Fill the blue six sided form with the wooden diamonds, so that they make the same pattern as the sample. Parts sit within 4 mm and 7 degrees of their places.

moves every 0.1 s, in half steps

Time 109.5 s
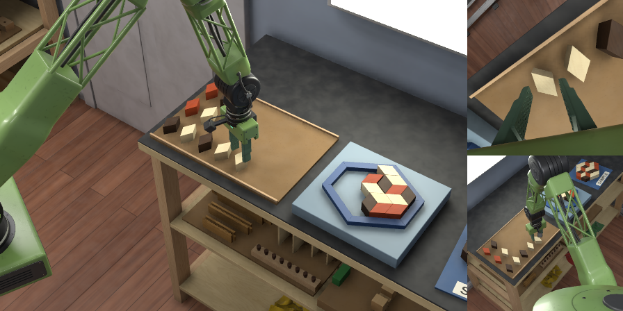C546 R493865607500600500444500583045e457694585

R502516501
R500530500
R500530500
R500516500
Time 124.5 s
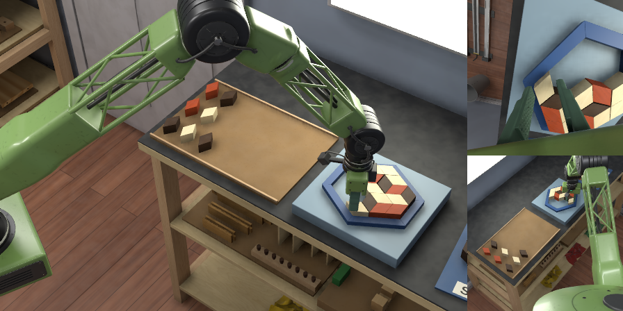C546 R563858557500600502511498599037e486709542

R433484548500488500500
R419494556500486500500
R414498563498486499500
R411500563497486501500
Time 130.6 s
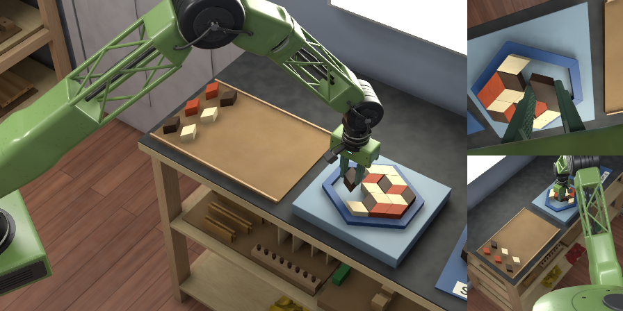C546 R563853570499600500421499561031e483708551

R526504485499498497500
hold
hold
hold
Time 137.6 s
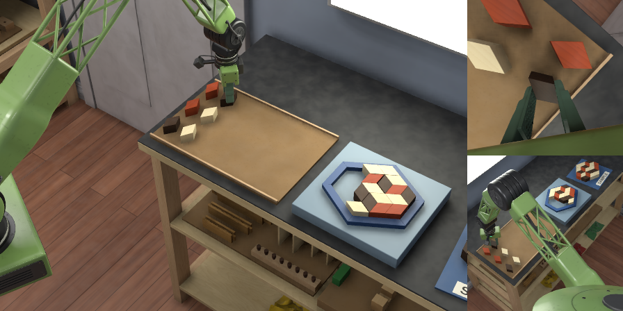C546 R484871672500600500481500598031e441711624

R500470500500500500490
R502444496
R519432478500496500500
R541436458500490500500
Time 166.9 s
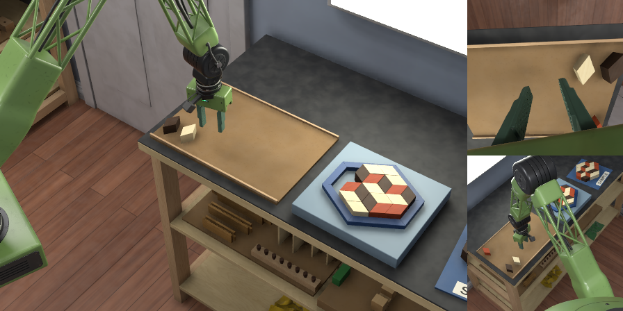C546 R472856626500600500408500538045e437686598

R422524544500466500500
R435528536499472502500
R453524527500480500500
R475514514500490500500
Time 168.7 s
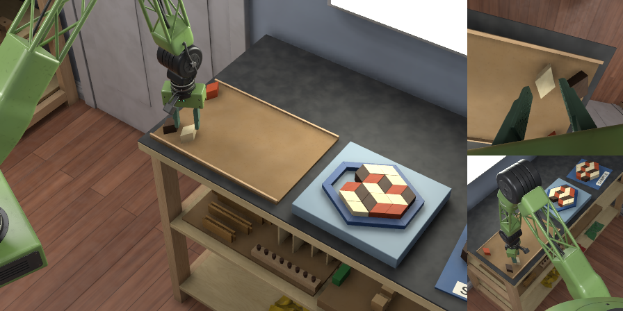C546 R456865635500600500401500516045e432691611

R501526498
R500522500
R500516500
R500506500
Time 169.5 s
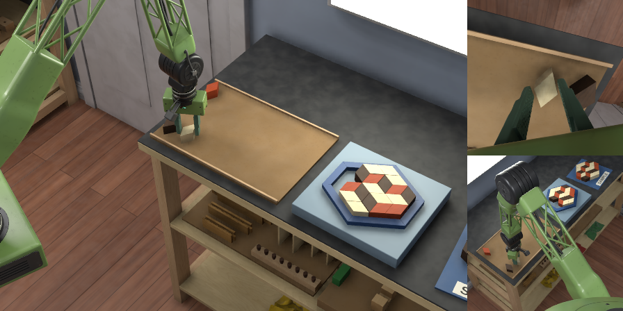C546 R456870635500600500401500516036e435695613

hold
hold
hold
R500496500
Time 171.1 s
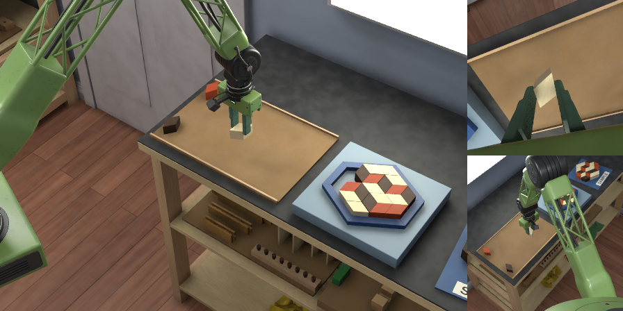C546 R496851615499600500427500569031e446687586

R587500456500534500500
R586500458501536498500
R586500458499536497500
R587500456498536499500
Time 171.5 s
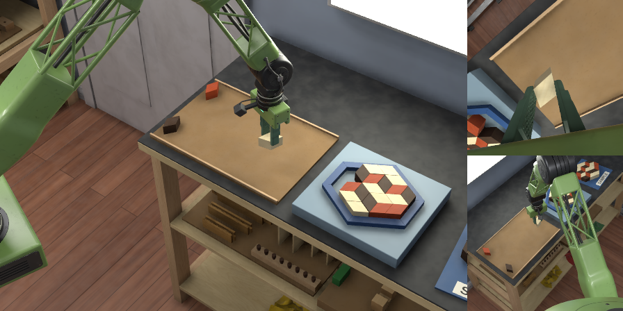C546 R515851605500600500448500586031e456692578

R589500457500536500500
R587500456501536498500
R586500458501536498500
R586502458500534500500
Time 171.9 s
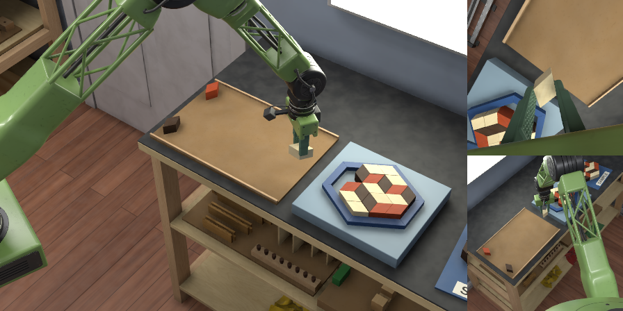C546 R534851595500600500474499597031e465698570

R587502456500534500500
R587498456498536499500
R586500458498536499500
R581502460501532498500
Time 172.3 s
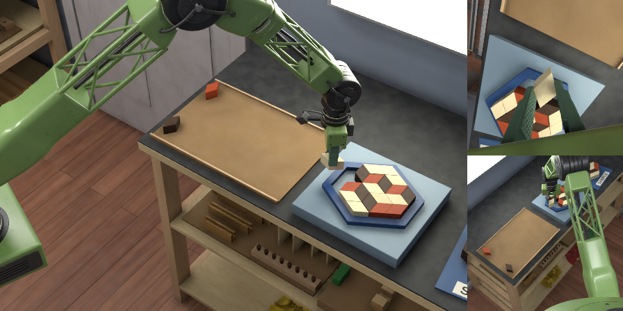C546 R554851586499600500501500600031e474706563

R565506467501526498500
R549506477499518497500
R527508487498510499500
R509502496
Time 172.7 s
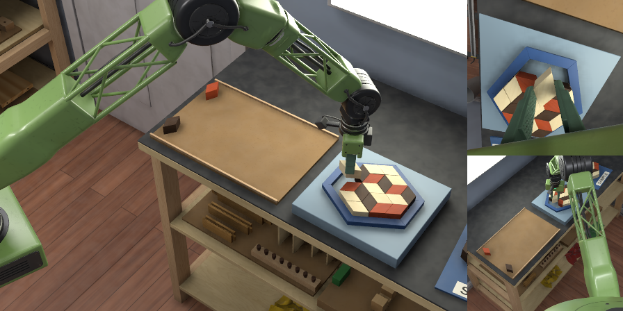C546 R562853581500600500513500599031e480712559

hold
hold
R497516501501498498500
R498528499
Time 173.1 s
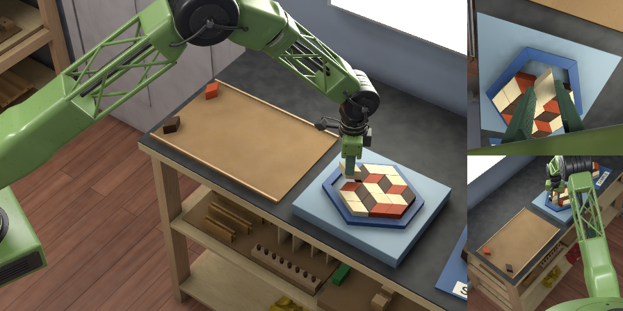C546 R562855581501600500512500599031e480712559

R504528497
R507518495
R506514497
R503514499
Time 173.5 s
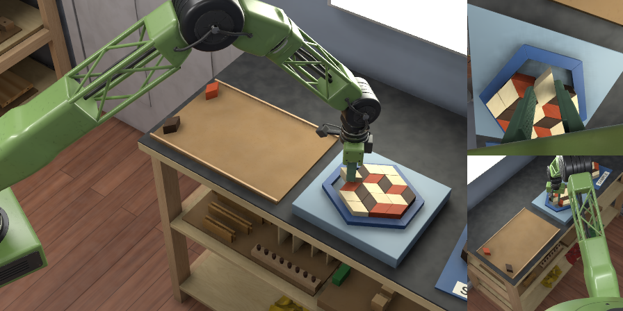C546 R563859580501600500512500599031e482715559

R500510500
R500506500501500498510
R500502500501500498504
hold
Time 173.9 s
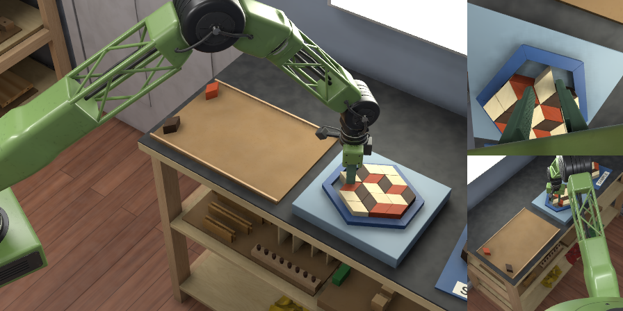C546 R563860580502600500512499599035e483716559

hold
hold
hold
R500482500
R496468503
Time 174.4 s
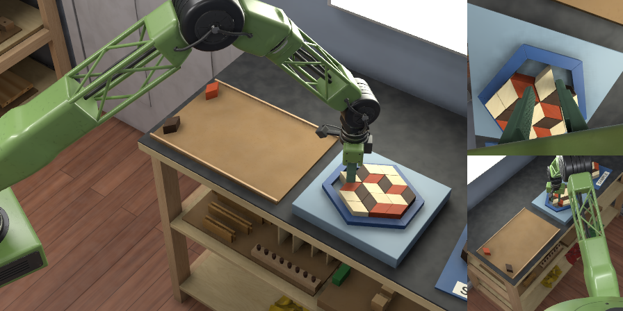C546 R563859581502600500512499599035e482715559

R480474521500496500500
R462494541499494502510
R445502559499492502500
R435500570500490500500
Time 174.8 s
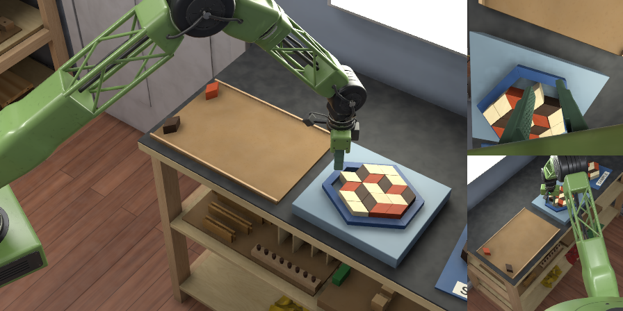C546 R556856589501600500508500600035e477711564

R430498576500488500500
R430500576499488502500
R430500576500488500500
R430500576500488500500
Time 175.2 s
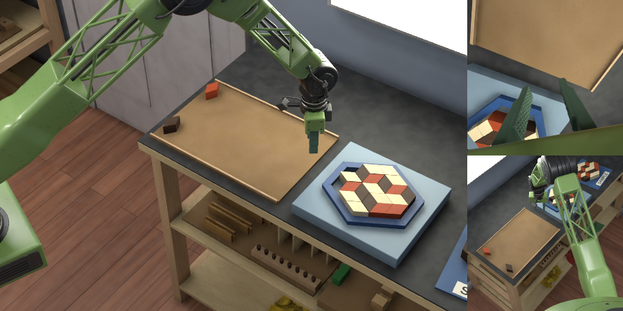C546 R539856608501600500497500600045e469706576

R428500575500488500500
R430502576499488502500
R430500576501488503500
R430500576502488501500
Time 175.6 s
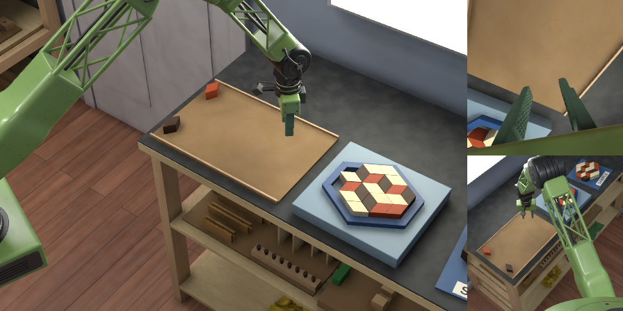C546 R523856624501600500488500599045e461702587

R430498576500488500500
R429498577500488500500
R430500576500488500500
R430500576499488502500
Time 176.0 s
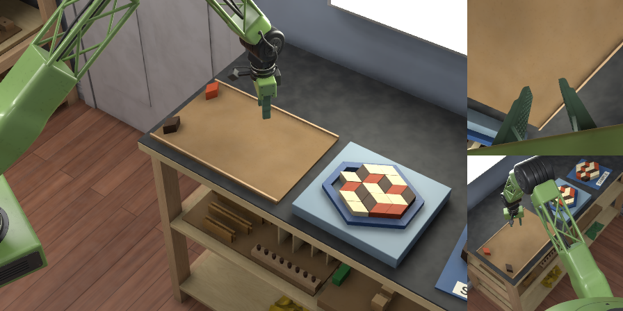C546 R508856641501600500479500598045e452700599

R428502575501488503500
R428502575502488501500
R430500576500488500500
R429500577500488500500
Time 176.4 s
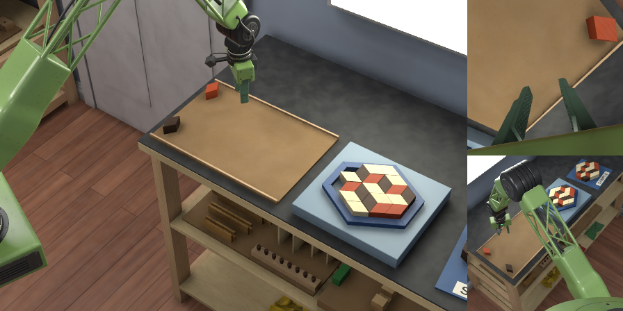C546 R492856659501600500470500595045e442700611

R430508576502488501500
R431514572501488503500
R437528570499488502500
R441536563500488500500
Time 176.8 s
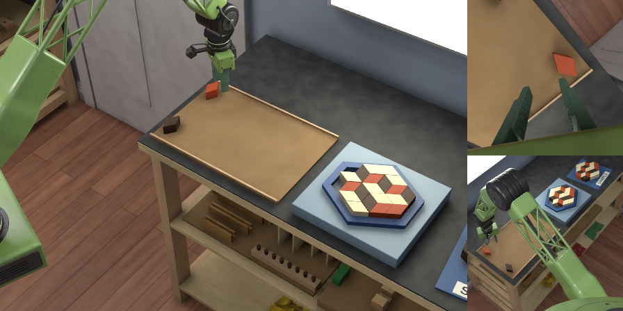C546 R477860675500600500461500592045e433702623

R453532550500490500500
R467526537502494501500
R482514520
R494504506
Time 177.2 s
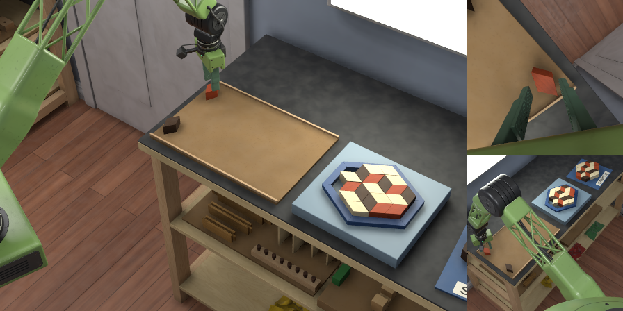C546 R471865681500600500458500591045e430707630

R500498500500500500500
hold
hold
R500514500
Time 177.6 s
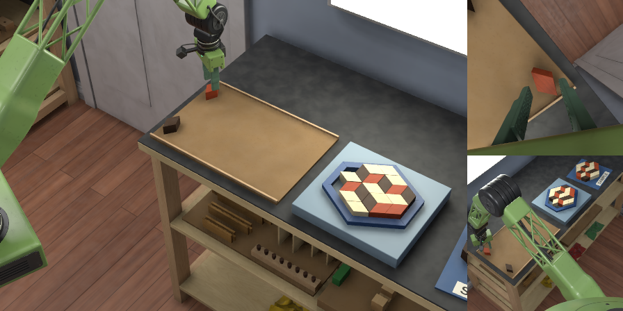C546 R471865681500600500458500591045e430707630

R500528500
R500528500
R499516497
hold
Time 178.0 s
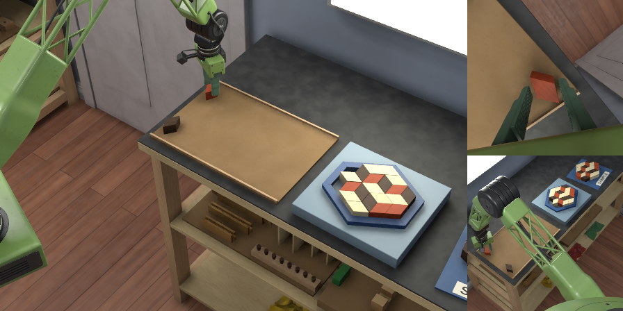C546 R471870681500600500458500591045e431710632

R500504500
R500500500500500500479
hold
hold
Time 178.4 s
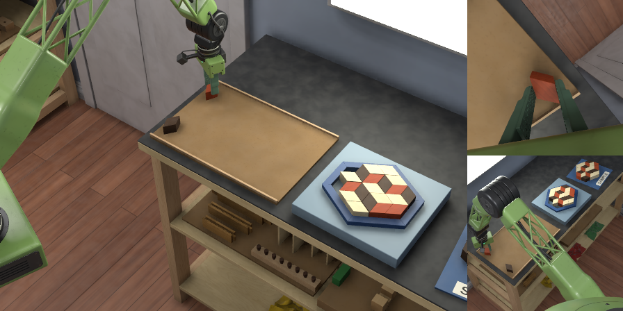C546 R471870681500600500458500591032e431710632

hold
hold
hold
R500496500
R500472500500500500490
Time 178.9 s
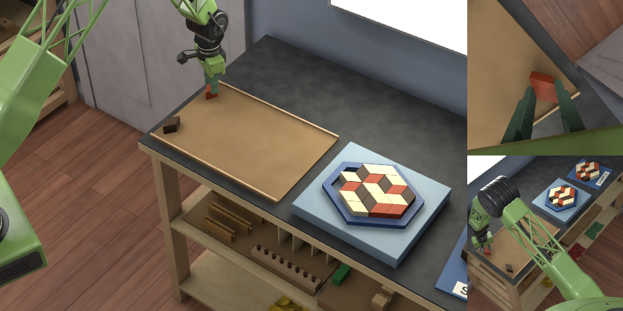C546 R471869681500600500458500591031e431710632

R504444497
R519432481500504500500
R542436461500508500500
R557448445500510500500
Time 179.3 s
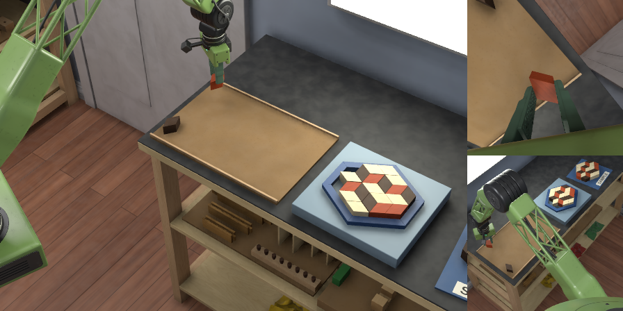C546 R477855675500600500461500592031e430701624

R566460436500512500500
R572480430500514500500
R577494425500514500500
R579500425500512500500
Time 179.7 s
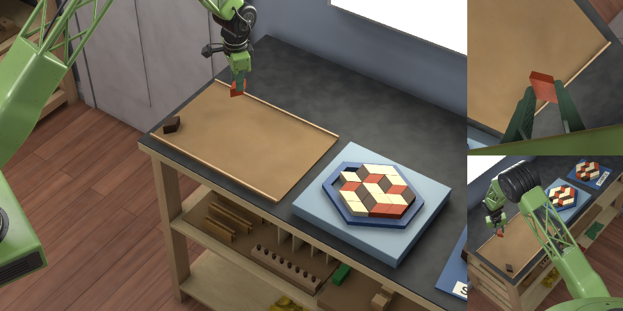C546 R493851659500600501471499596031e438697612

R579500425498512499500
R577500425498514499500
R577500425500514500500
R578500426500514500500
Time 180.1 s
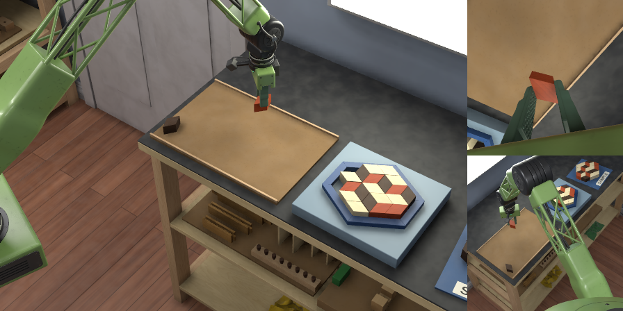C546 R510851642500600501481499598031e449699601

R578500426500512500500
R577500425498512499500
R577502425498514499500
R577502425500514500500
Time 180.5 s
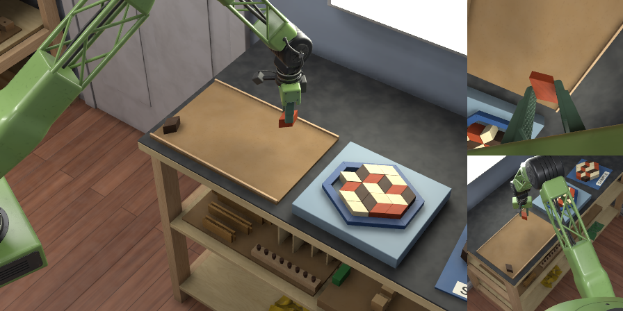C546 R527851626500600500491500600031e459702589

R578500426500512500500
R578498426501512498500
R577500425499514497500
R578502424498514499500
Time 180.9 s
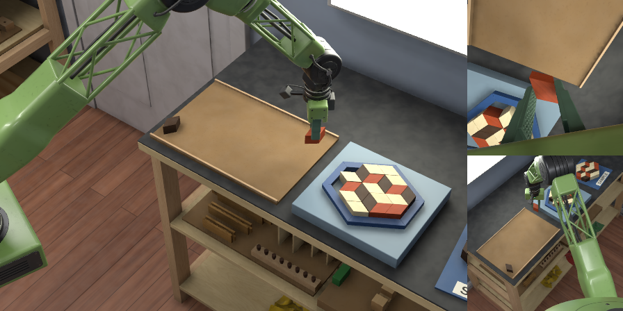C546 R544851609500600500501500600031e468705578

R578502426500512500500
R575500429500512500500
R569500431500512500500
R558506443500510500500
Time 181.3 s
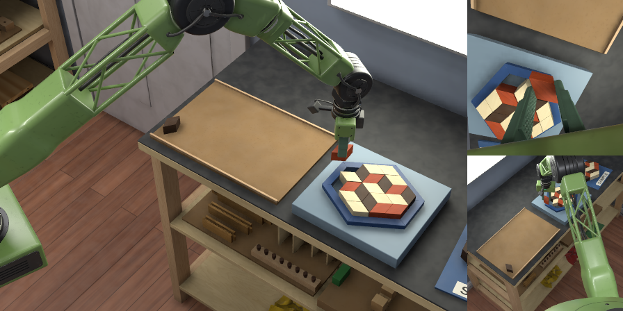C546 R560852593499600500510500599031e477711567

R542508459501506498500
R522506480499504497500
R507502495
hold
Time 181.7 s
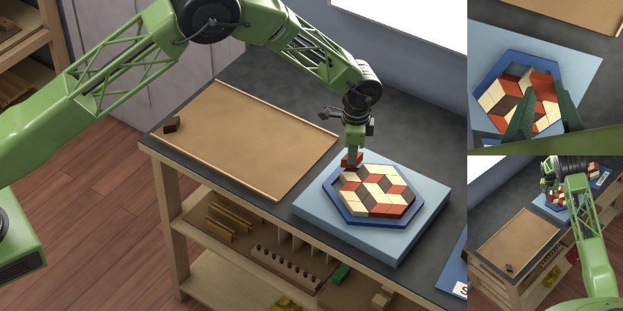C546 R564853590500600500513500599031e480714564

hold
R498514499
R496526498499500502500
R498526495
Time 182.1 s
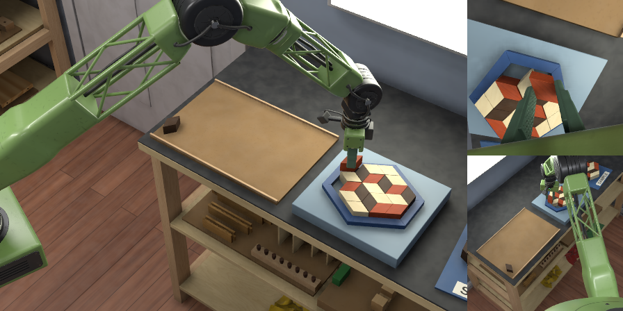C546 R564856589499600500513500599031e481716564

R501516494
R501514494
R501518498
R500514500
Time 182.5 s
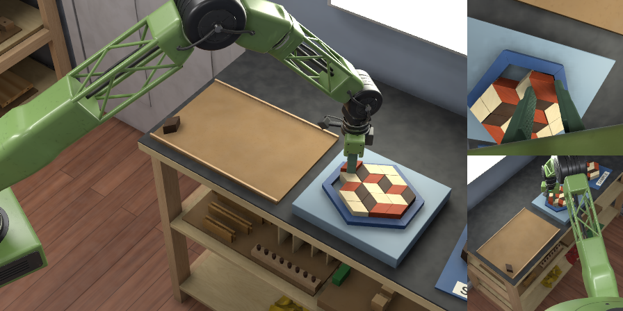C546 R564860588499600500513500599031e483718564

R500506500500500500510
R500502500500500500504
hold
hold
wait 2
